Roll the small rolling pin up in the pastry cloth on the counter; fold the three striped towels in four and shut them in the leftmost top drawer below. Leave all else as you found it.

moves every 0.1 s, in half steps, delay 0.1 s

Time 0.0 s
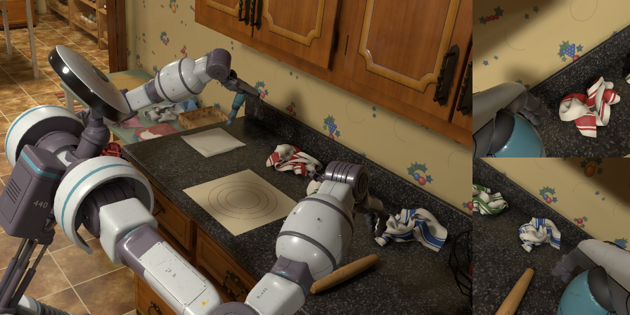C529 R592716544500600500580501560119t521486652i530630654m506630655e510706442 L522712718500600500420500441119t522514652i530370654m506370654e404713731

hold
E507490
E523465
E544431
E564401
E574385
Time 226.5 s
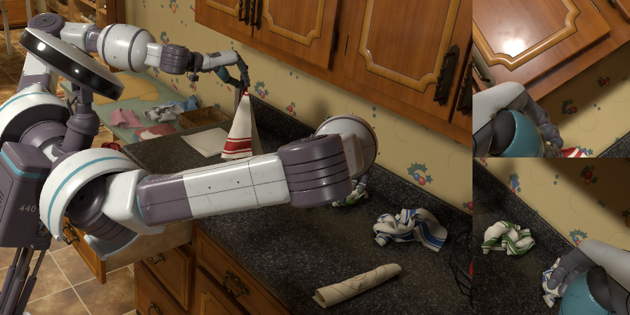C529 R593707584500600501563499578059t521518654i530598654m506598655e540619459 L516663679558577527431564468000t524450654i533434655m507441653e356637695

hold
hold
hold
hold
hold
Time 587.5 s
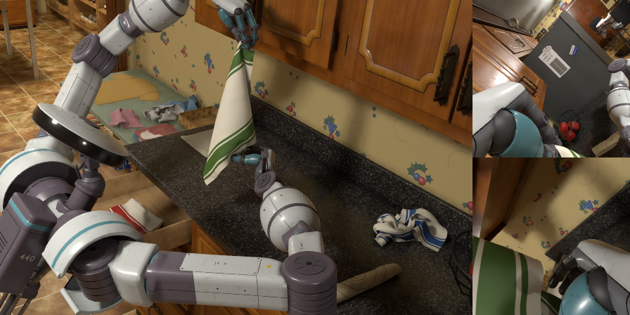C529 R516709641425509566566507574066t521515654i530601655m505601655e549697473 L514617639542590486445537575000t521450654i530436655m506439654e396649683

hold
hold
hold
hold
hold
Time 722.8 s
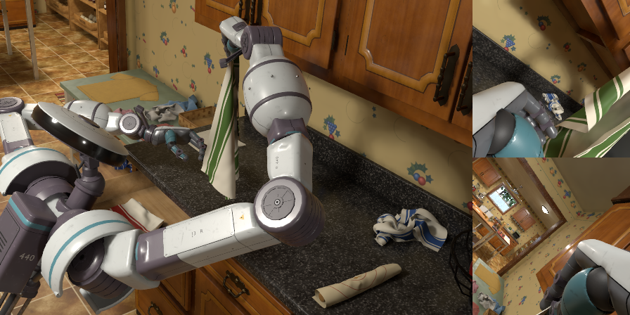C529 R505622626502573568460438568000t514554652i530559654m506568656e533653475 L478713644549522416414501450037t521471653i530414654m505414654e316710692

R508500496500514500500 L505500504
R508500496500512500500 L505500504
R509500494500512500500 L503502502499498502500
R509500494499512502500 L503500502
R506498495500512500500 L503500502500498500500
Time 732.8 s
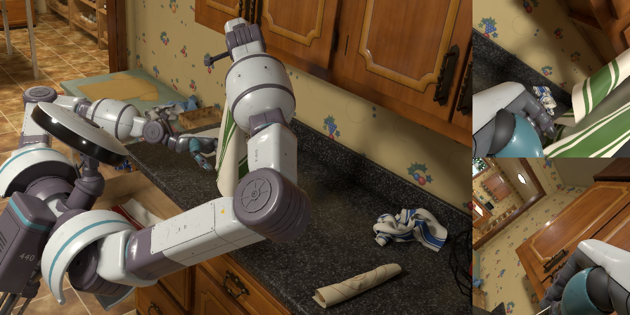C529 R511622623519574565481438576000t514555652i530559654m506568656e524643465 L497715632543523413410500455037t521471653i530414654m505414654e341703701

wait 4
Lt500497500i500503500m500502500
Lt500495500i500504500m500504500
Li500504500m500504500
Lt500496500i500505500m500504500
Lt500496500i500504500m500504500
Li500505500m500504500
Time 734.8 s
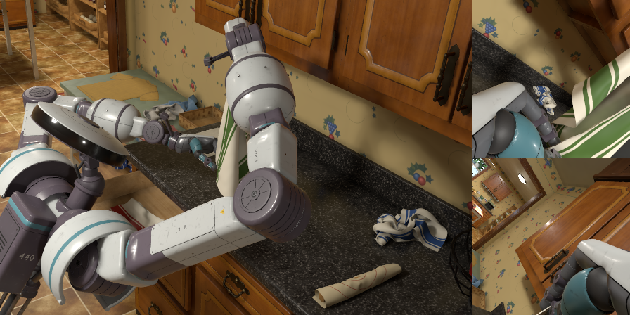C529 R511622623519574565481438576000t514555652i530559654m506568656e524643465 L497715632543523413410500455000t521454653i530434655m506432654e341703701

Lt500495500i500505499m500505500
Lt500494500m500505500
Lt500494498m500501499
Lt502480493i499515494m501505497
Lt504469487i499523490m501509495
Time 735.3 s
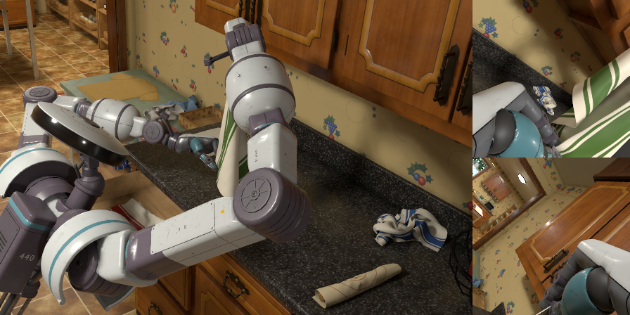C529 R511622623519574565481438576000t514555652i530559654m506568656e524643465 L497715632543523413410500455000t521452654i530435656m506438654e341703701

Lt504464484i498526488m501511495
hold
hold
hold
hold
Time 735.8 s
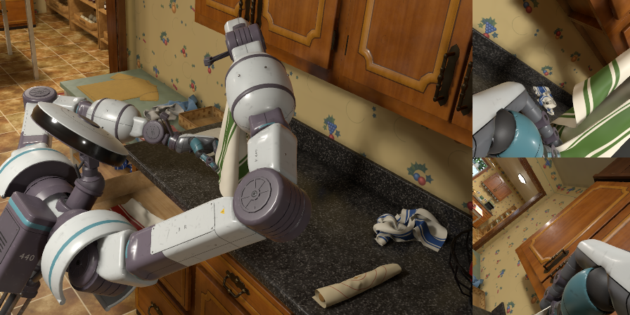C529 R511622623519574565481438576000t514555652i530559654m506568656e524643465 L497715632543523413410500455000t521450653i531437655m506440653e341703701

Li497523489
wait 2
Lt505467485i498524489
R500502497 L498500503503500500500
R500510497499504502500 L488500513507500500500
R499516494500506503500 L479500525512498501500
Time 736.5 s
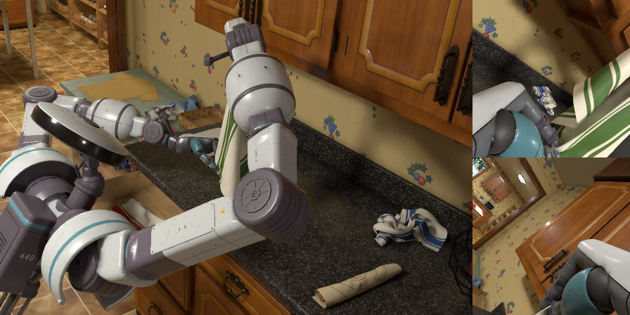C529 R511622623519574565481438576000t514555652i530559654m506568656e523643465 L497715632543523413410500455000t520450653i530437655m506440653e341703701

R498520493500508503500 L473500530514496501500
R498522493500508503500 L472500531516496502500t506466485
R500524493499510504500 L472500534516496502500
R500526493499510504500 L471498536517496500500
R500526493499510504500 L470500537519496501500
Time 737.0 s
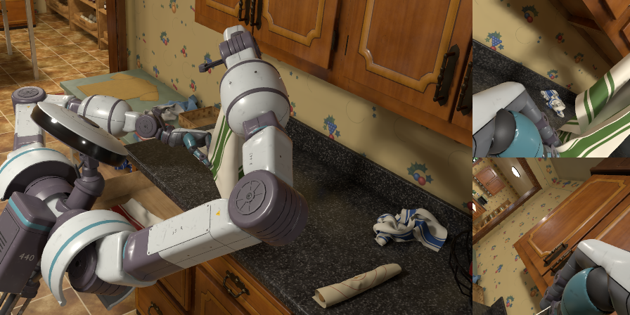C529 R511627622521574564486438577000t514555652i530559654m506568656e521642461 L492715639545533417412505454000t520449653i530437655m506440653e332703699

R499526492500510503500 L468498536519496501500
R499530492500512503500 L468496536522494501500
R497530490499512504500 L468496536522494501500
R497530490499512504500 L467496538522494501500
R500532490499512504500 L466496539522496501500
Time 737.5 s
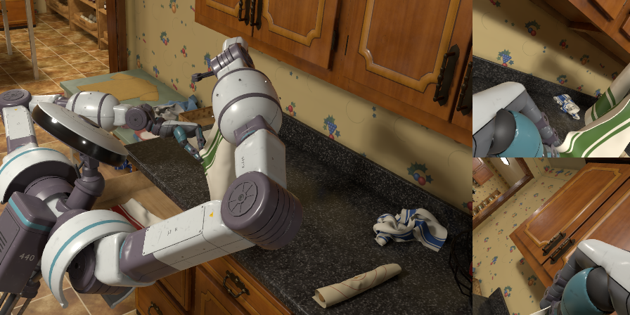C529 R511634620524575562496437578000t514555652i530559654m506568656e518640457 L484716649549547426414513451000t520449653i530437655m506440654e321705694

R499534492499512504500 L466492539523496502500
R500534490501512506500 L466488539523494502500
R498534489501514506500 L466484539524494501500
R500534490499514504500 L467482538524494501500
R497534490499514504500e499502494 L468480536526494502500
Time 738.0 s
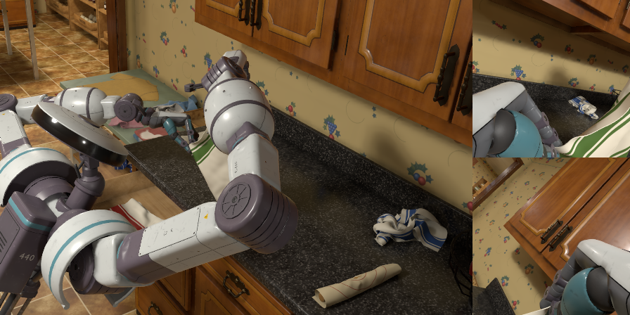C529 R511643617527576559507437578000t515555652i530559654m506568656e515640453 L475714660552561440416522450000t520449653i530437655m506440654e311708690

R499538492499514504500 L469480532526494502500
R500538490501514506500 L473478530523494502500
R500534490501512506500 L475476527523494502500
R498536489499512504500 L475474524526494502500
R498536489499514504500 L476470522526494502500
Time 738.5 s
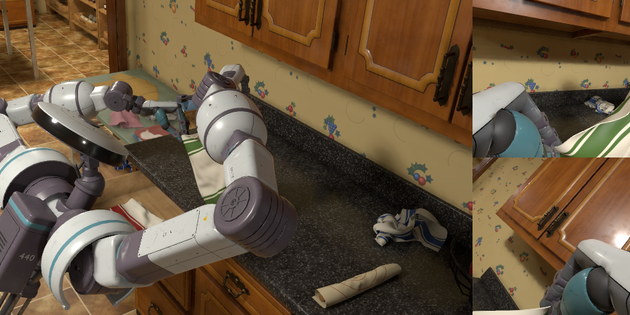C529 R511653614531577556520438576000t515555652i530560654m506568656e515640451 L467709670554574459419532452000t519448653i530437655m506440654e306711686

R497536490499514504500 L477466521524494501500
R499534492498514506500 L480466520524494501500
R502534491498514506500 L483466517524494501500
R500534490501512506500 L485464514523494502500
R500534490501512506500 L486466509523494502500
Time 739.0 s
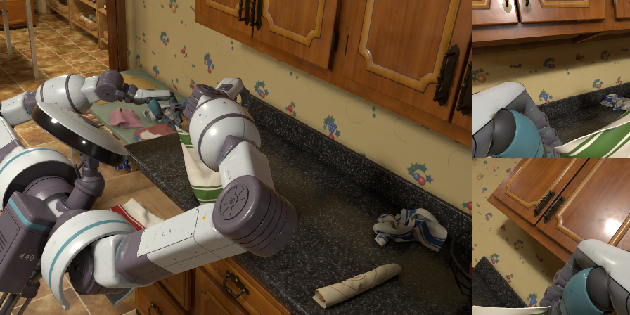C529 R511661611533579552530439573000t515555652i530560654m506568656e514640452 L461702676555580477421542455000t519448653i530437655m505439654e303711685

R500532490499512504500 L487466508523494502500
R499530492499512504500e504500508 L490468507522494501500
R498530493499512504500 L490468507520496500500
R499530492499512504500 L491470506519496501500
R499528492500510503500 L492468504519496501500
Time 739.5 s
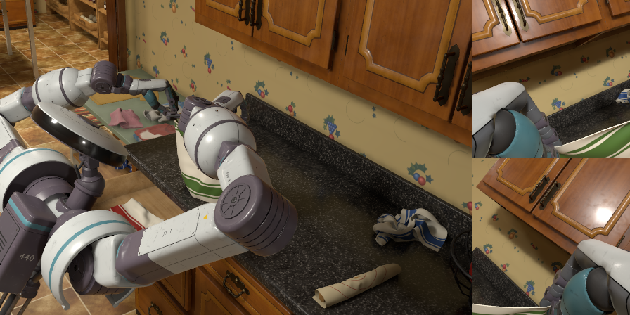C529 R510670609535580548541441569000t515555652i530560654m506568656e515640453 L458693679555583498423550461000t519448653i530437655m505439654e304710685

R499526492500510503500 L494468501519496501500
R500524493499510504500 L494470501519496501500
R499524494499508504500 L496472502517496500500
R499524494500508503500 L496474502514496501500
R501522496499508502500 L498476499514496501500
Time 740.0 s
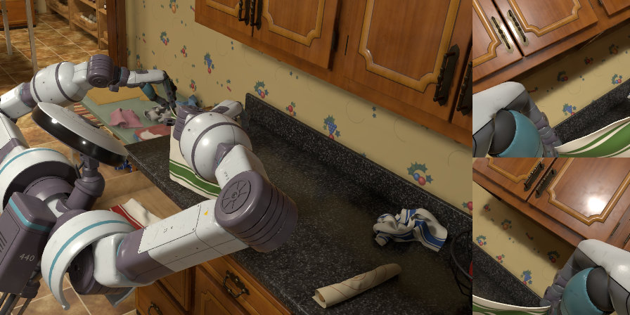C529 R510676607536581546548442565000t515555652i530560654m506568656e515639454 L456685681554583512423555466000t519448653i530437655m505439654e306707686

R501516496499506502500 L498478499512496501500
R500508497499504502500 L498488499507498500500
hold
hold
hold
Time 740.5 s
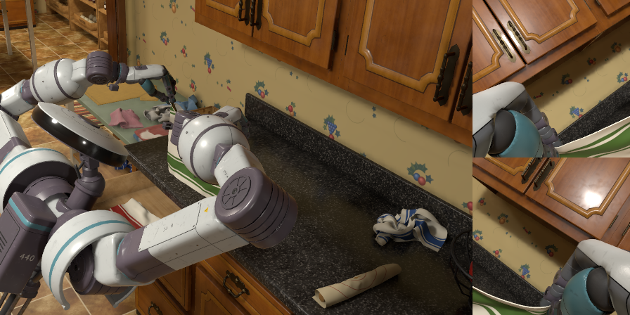C529 R511681605537582544552443563000t515555652i530560654m506568656e515638456 L455681681553582521424557469000t519448653i530437655m505439654e307705687

L500500500
hold
hold
hold
hold
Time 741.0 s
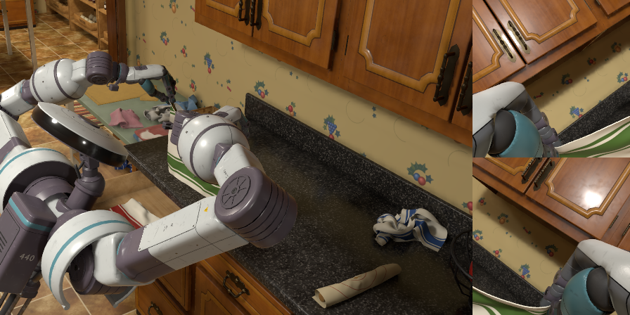C529 R510680605537582543552443563000t515555652i530560654m506568656e515638456 L455681681553582521424557469000t519448653i530437655m505439654e307705687

hold
hold
hold
hold
hold
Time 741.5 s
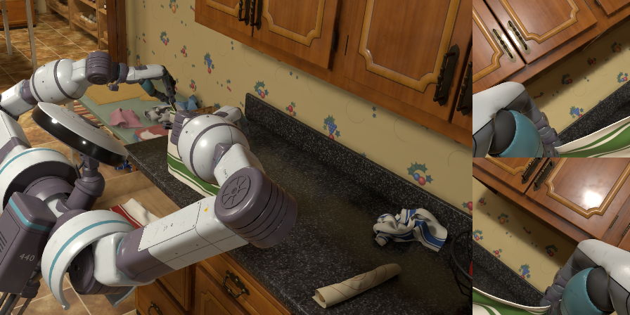C529 R510680605537582543552443563000t515555652i530560654m506568656e515638456 L455681681553582521424557469000t519448653i530437655m505439654e307705687

hold
hold
hold
hold
hold
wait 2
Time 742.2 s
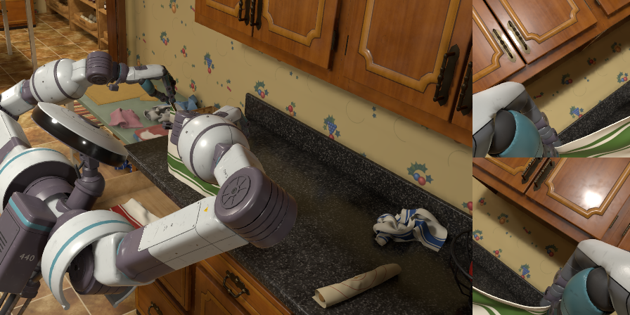C529 R510680605537582543552443563000t515555652i530560654m506568656e515638456 L455681681553582521424557469000t519448653i530437655m505439654e307705687

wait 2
R502510501 L502510501
R504520501499500502500 L502520504499500502500
R509528502498500503500 L504526508499500504500
R510526503498500503500 L506526509
R511526506 L508526509500500503500
R512526507498500503500 L510526507498500503500
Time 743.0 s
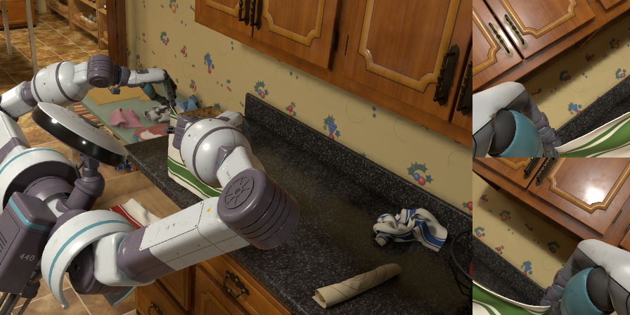C529 R512685606536583543553444564000t515555652i530560654m506568656e517639457 L456685682552583521423556469000t519448653i530437655m505439654e307706687

R514526511e516510515 L514526511
R518526513e517512517 L518528513
R523526517499502502500e517510520 L523528517500500503500
R524526518 L524524518
R526522519497500500500 L526522519499500502500
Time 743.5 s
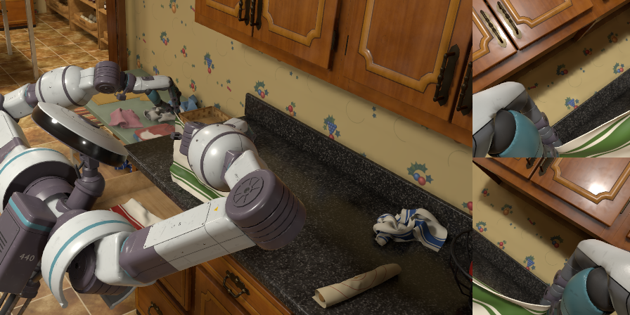C529 R516692609534584541554446565000t515555652i530560654m506568656e520642460 L460692685550584520422554468000t519448653i530437655m505439654e308706688

R527520520 L527522520499500502500
R531518523499500502500 L529518521499500502500
R532518524498500503500 L531516523500498503500e526490515
R535516523498500503500 L533516522500500503500e529492514
R534514525 L537516525499500502500
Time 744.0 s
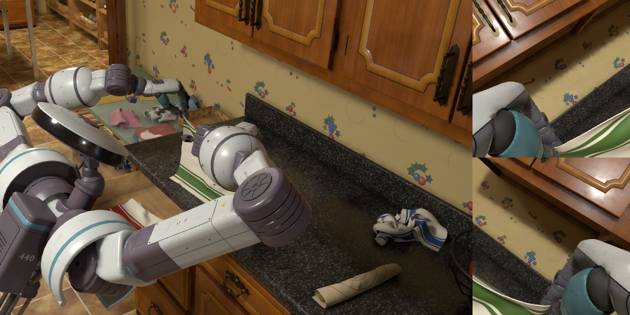C529 R522697613534585540555448566000t515555652i530560654m506568656e524643466 L466697690548585519421552468000t519448653i530437655m505439654e313703690

R534516525499500502500 L534516525499500502500
R532520524 L532518524
R531522523499500502500 L531522523500500503500
R531524523 L531524523
R532524521499500502500 L529526521499500502500
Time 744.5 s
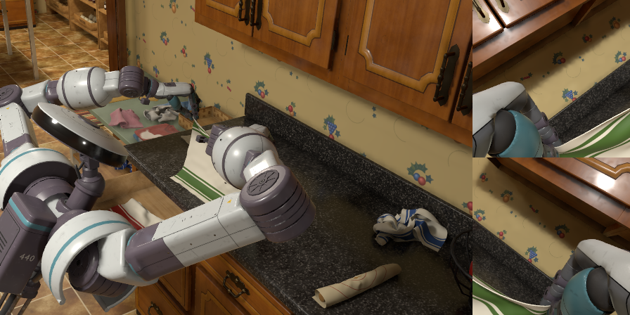C529 R531702620532587538556451567000t515555652i530560654m506568656e527645471 L476702697546587518419550467000t519448653i530437655m505439654e319700693

R530526520 L529528521499498502500
R529526521499502502500 L527526520499500502500
R527526520 L527526520500500503500
R526526519499500502500 L525528521
R524526518 L525526516e523506509
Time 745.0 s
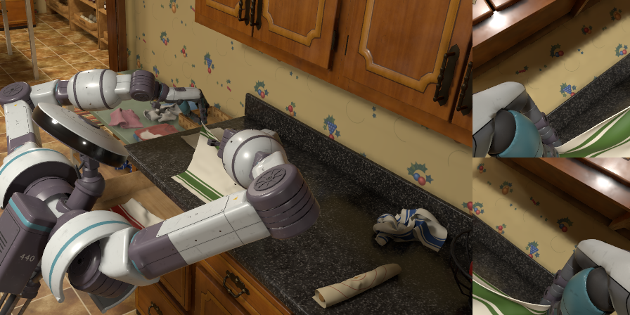C529 R539709626531588536557452567000t515555652i530560654m506568656e530647477 L483709702544588517418547467000t519448653i530437655m505439654e325698696

R523526517499500502500 L523526517499500502500e521504508
R523526517 L523528517e520498507
R521526515499500502500 L521524515e518498506
R519526514 L519526514500500503500
R518526513499500502500e513516517 L516526512
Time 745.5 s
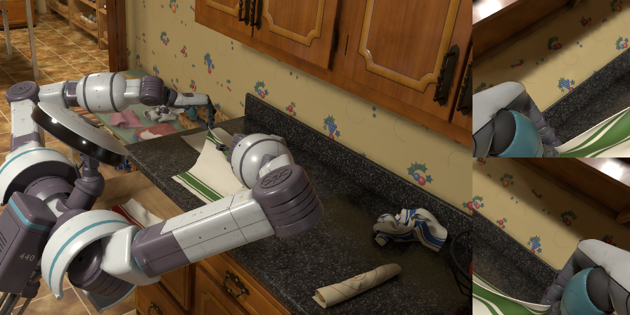C529 R545716630529589535557454568000t515555652i530560654m506568656e533650482 L489716707543589517418546467000t519448653i530437655m505439654e331698698

R516524512e511516516 L516524512
R517524510497500500500e509514514 L514524511
R516522509 L514524511499500502500
R513522510 L513520510
R511520508 L511518508
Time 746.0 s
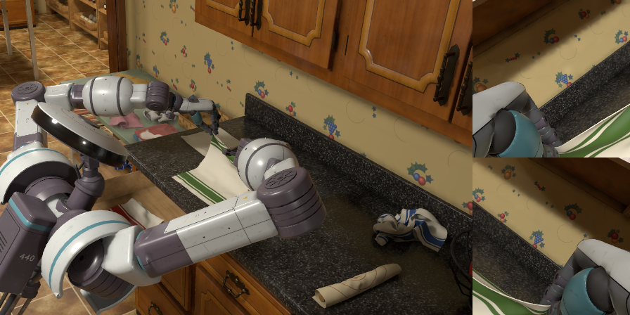C529 R549722633529590534557456569000t515555652i530560654m506568656e536654486 L493722710541589516417545467000t519448653i530437655m505439654e334698699

L506512505
hold
R498500499499502502500
R500500500
hold
